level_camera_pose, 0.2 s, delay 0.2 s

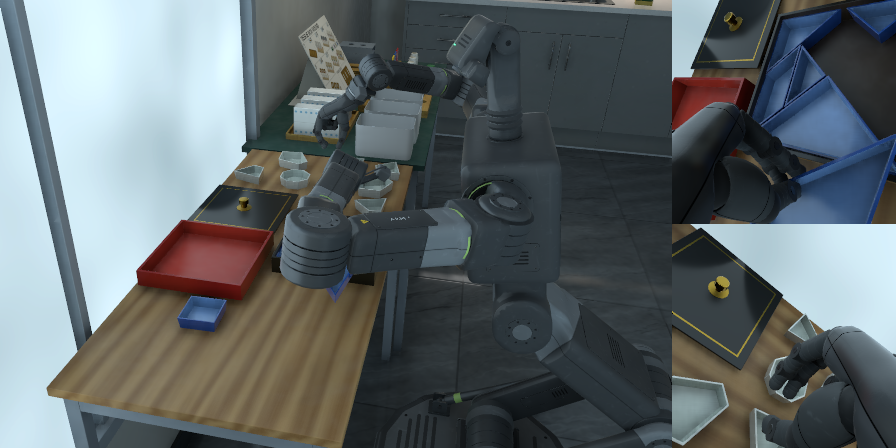R 4 632 1573, 0 100 0, -98 0 21, 22, tips 15 29 125, 24 65 125, 6 65 125, -10 41 66, -21 39 60. L 1 698 1150, 8 99 -12, 52 -14 -84, 0, tips 14 -39 124, 26 -49 125, 6 -52 125, -10 -42 56, -22 -42 51. Base. Camera 797, 1 49 87, 100 -2 0
R501658643500600500402500521022t500500500i500500500m500500500r500500500l500500500 L500674537508599488552486416000t500500500i500500500m500500500r500500500l500500500 B500500500

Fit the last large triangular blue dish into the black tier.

R501658643500600499402500521022 L508676561509599486553483417000t506467483i493516492m500514492r500499499l501500501
